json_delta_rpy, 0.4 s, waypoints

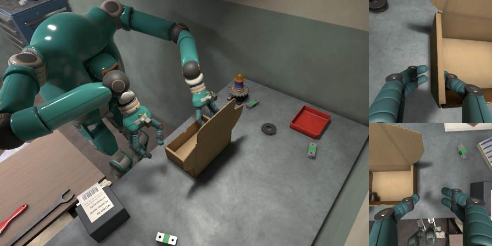R 534 -250 1012, 36 -9 -93, -25 -97 0, 43, tips 0 -31 145, 12 29 147, -12 29 147. L 615 23 881, 44 -27 -86, -33 -94 12, 24, tips 0 27 146, 12 -14 146, -12 -14 147. Base. Camera 896 -593 1614, -38 57 -72, 88 46 -10

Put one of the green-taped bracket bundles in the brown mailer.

{"right": {"position": {"x": -0.3, "y": -0.2, "z": -0.4}, "rotation": {"roll": 0.4, "pitch": 0.0, "yaw": 0.1}, "thumb": {"thumb_x": 0.0, "thumb_y": -0.9, "thumb_z": 0.0}, "index": {"index_x": 0.0, "index_y": -0.3, "index_z": 0.0}, "middle": {"middle_x": 0.0, "middle_y": 0.6, "middle_z": 0.1}}, "left": {"position": {"x": -7.8, "y": 7.6, "z": 54.6}, "rotation": {"roll": -0.1, "pitch": -0.1, "yaw": 0.6}, "grip": 0.31, "thumb": {"thumb_x": 0.0, "thumb_y": 3.2, "thumb_z": 0.0}, "index": {"index_x": 0.0, "index_y": -14.7, "index_z": 0.7}, "middle": {"middle_x": 0.0, "middle_y": -14.8, "middle_z": 0.0}}, "base": {"forward": 0.0, "left": -0.4, "turn_left": 0.0}}
